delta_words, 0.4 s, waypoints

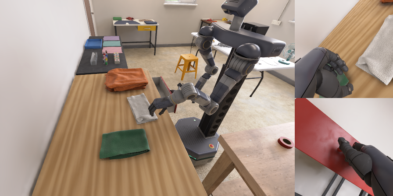R 269 844 1061, -86 48 -18, -47 -88 -10, 0, tips 64 96 80, 23 83 105, 5 84 111, -13 83 107, -35 111 98. L 77 580 594, -17 99 2, 98 17 -13, 28, tips 15 -25 124, 21 -68 125, 4 -69 125, -13 -69 122, -28 -70 110. Base. Camera 1507, 2 62 78, 100 -4 0

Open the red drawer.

R right 46 down 2 away 10 tipaway 0t500500499i500498500m500500500r500497499l499503498 L right 1 tipaway 0 open 1t500500500i500499500m500500500r500500500l500500500 B500500500
